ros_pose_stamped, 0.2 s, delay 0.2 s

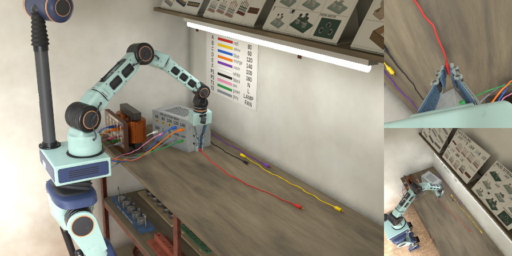R 609 122 84, 1 9 -100, -100 5 -1, 12. Base. Camera -510 -1988 966, 43 84 -31, 89 -46 -1
pose: {position: {x: 0.6089, y: 0.1217, z: 0.0839}, orientation: {x: -0.690, y: 0.723, z: 0.029, w: 0.034}}
gripper: {position: 0.0123}
base: {forward: 0.0000, left: 0.0000, turn_left: 0.000}

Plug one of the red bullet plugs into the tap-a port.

pose: {position: {x: 0.5043, y: 0.1790, z: 0.1112}, orientation: {x: -0.588, y: 0.808, z: 0.024, w: 0.032}}
gripper: {position: 0.0005}
